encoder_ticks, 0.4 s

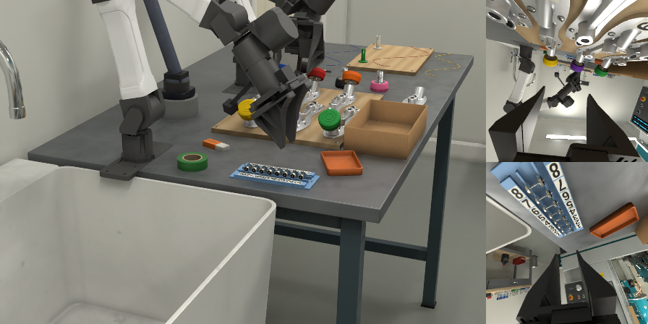R joints 1 -14 131 24 96 13, 381 -300 84, 62 -9 -78, 21 98 6, 33. L joints 18 -27 153 0 27 -33, 259 90 112, 8 -96 -27, 100 9 0, 75. Camera 862 -1666 604, -36 86 -36, 92 38 0
2063,1894,3539,2323,3137,2193,33,2248,1745,3785,2053,2359,1669,75

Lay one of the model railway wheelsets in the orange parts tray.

2086,1955,3561,2233,3136,2092,33,2248,1745,3785,2053,2359,1669,75
